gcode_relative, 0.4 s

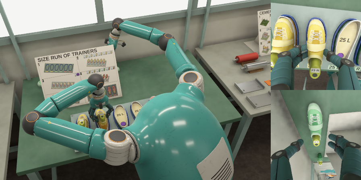R 698 -228 112, 19 31 -93, -85 53 0, 68, tips 0 -43 145, 12 42 147, -12 42 147. L 380 88 72, 1 -1 -100, -47 -88 0, 35, tips 0 26 145, 12 -27 146, -12 -25 146. Base. Camera -340 557 1015, 53 -52 -67, -72 -70 -2

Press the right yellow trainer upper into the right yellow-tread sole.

T1 G91 G1 X0.0 Y0.0 Z0.0 A0.0 B0.0 C0.0 S67.9
T2 G91 G1 X0.3 Y0.7 Z-19.9 A0.0 B0.0 C0.0 S20.2
